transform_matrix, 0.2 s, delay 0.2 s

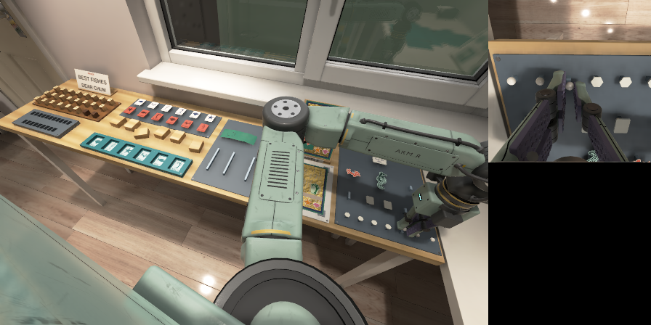R 605 -242 38, 0 0 -100, -15 99 0, 9. Base. Camera 224 35 546, 56 30 -77, 46 -89 0
matrix: -0.988 -0.153 -0.001 0.605 -0.153 0.988 0.000 -0.242 0.001 0.000 -1.000 0.038; gripper: 0.009
base: 0.000 0.000 0.000

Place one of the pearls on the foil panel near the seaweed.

matrix: -0.959 -0.283 0.000 0.620 -0.283 0.959 -0.001 -0.179 0.000 -0.001 -1.000 0.054; gripper: 0.007
